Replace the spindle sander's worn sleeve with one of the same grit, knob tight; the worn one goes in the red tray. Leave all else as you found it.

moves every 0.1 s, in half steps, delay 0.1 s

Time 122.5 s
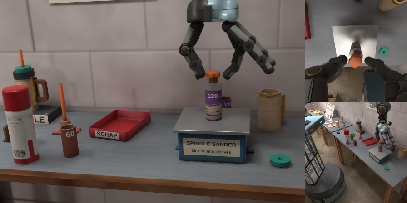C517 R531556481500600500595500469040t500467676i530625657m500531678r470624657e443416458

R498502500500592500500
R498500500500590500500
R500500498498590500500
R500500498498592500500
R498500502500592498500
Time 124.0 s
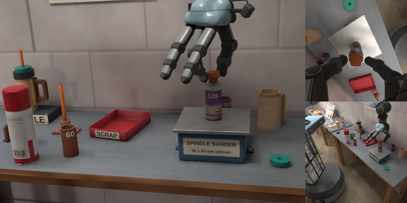C517 R530557481500600500427500431040t500467676i530625657m500531678r470624657e430430478

R500500500500498500500t500502500m500498500
R500498500500494500500t500505500m500495500
R500498500500494500500
R500500498500492500500t500504500m500495500
R500500498500482500500t500504500m500495500
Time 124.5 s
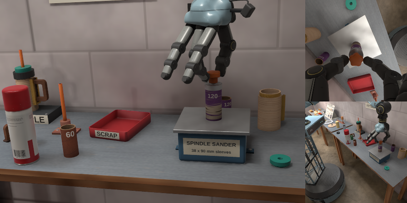C517 R530556481500600500430500429033t500471676i530625657m500527678r470624657e430430478

R500500500500470500500t500500501m500499500
R500500500500454500500t500505499i500498502m500493498r500498502e507492493
R502500498500438500500t500509497i500493506m500485495r500495505
R502500498500424500500t500513495i500493506m500480492r500493506
R502500498500416500500i500492506r500492506
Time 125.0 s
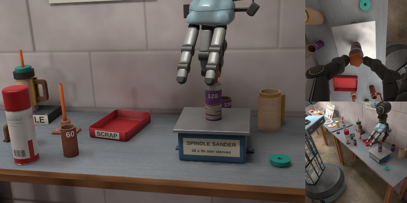C517 R530557481500600500466500406028t500473676i530621660m500524678r470622660e432427475

R502498500500412500500t500513496i500492506m500480493r500492506
R502498500500410500500i500492506r500492506
R504498500500408500500i500492505r500492505
R504498500500408500500i500492505r500492505e521482472
R504498502500408500500i500492505r500492505
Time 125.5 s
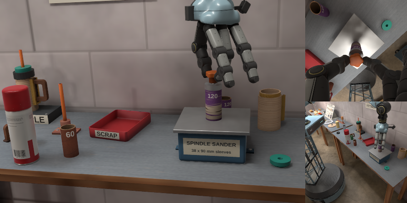C517 R530557480500600500549500413027t500474675i530609669m500524677r470609669e438421466

R504498502500408500500i500492505r500492505
R504498502502406500500i500492505r500492504
R504498502502404502500
R502498504500404500500
R502498504500404500500i500499500r500496501
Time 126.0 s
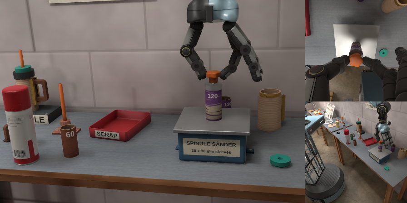C517 R531556480500600500599500484027t500473676i530599675m500523677r470598675e444415457

R502500504500404500500e521490466
R502500504500404502500
R500498504500404502500i500498500
R500500504502402500500
R500500504502402500500i500497501
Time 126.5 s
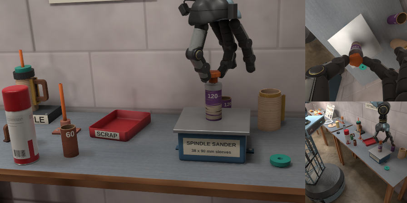C517 R531556480500600499579501562027t500473676i530597675m500523677r470594676e450412447

R498500504500400502500
R498500504500400502500e523496464
R498500504502400502500
R498500504502398500500
R498500502500398500500
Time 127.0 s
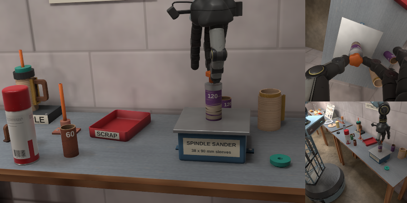C517 R531556481500600500485500599027t500473676i530594676m500523677r470594676e457411435

R498498502500400500500
R498498502500400502500
R498498500500402502500
R498498500500404500500e521506464
R498498500502404500500
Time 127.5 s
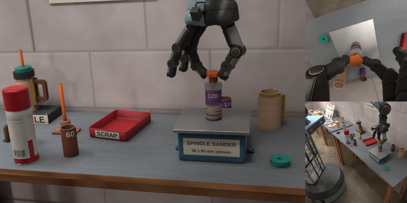C517 R530556481500600500411500545027t500473676i530594676m500523677r470594676e464412424

R500496500500404502500
R500496500500412502500
R500496500500428500500
R500496500502452500500
R500500498502478500500
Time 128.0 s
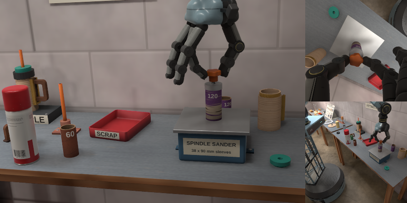C517 R530555481500600500405500468027t500474676i530594676m500524678r470594676e470414414

hold
Rt500512496m500483494
Rt500507498m500490497r500499501
R500494500t500506498m500492498
R500484500r500500501
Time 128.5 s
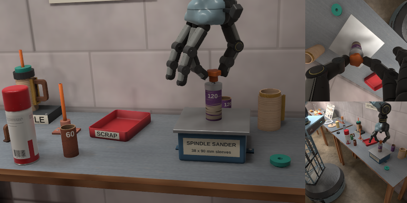C517 R530555481500600500407500463027t500473676i530594676m500524678r470594676e471414412

R497476492
R496478476
R496486461e488476483
R494498455e490480481
R492514459
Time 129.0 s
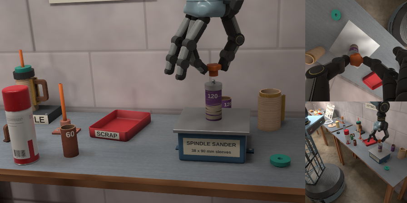C517 R529551475500600501407500463028t500474676i530594676m500525678r470594677e468410409

R495534465
R496556476
R499578486
R499586494
R498580498m500489496r500500499
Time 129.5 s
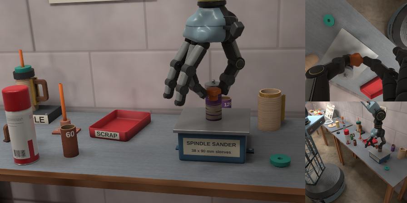C517 R528563468500600501407500463028t500474676i530594676m500525678r470594677e472413407

R498562498t500507498m500487496
R498538500t500509497m500485495
R500518500t500508498m500487496
R500508500t500506498m500491497
hold
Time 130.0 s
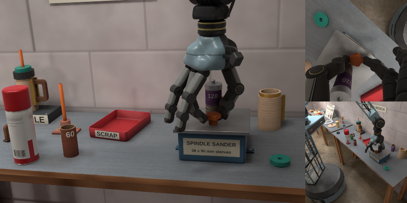C517 R528578468500600500407500463027t500474676i530594676m500524678r470594676e477422410

hold
hold
R500500500
R500506500
R500510500
R500512500
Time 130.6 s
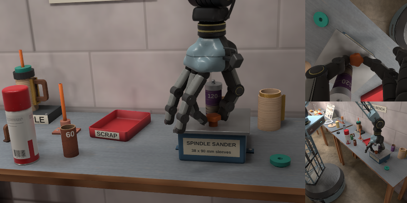C517 R528579468500600500407500463028t500474676i530594676m500525678r470594676e477422411

R500510500
R500498500t500507498m500489497
hold
hold
hold
